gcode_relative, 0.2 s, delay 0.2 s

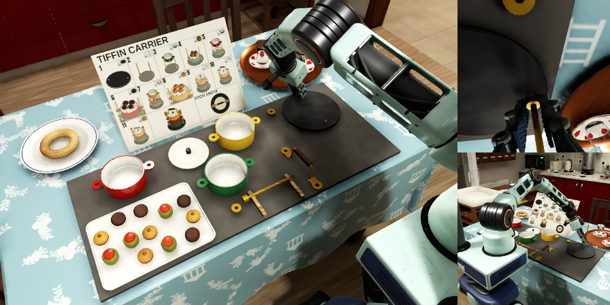R 679 -125 51, 16 -48 -86, 95 32 0, 18. Base. Camera -50 495 829, 58 -28 -76, -46 -89 -2

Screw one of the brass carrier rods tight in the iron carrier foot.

G91 G1 X-0.5 Y0.4 Z0.0 A0.0 B-0.2 C-5.1 S0.0
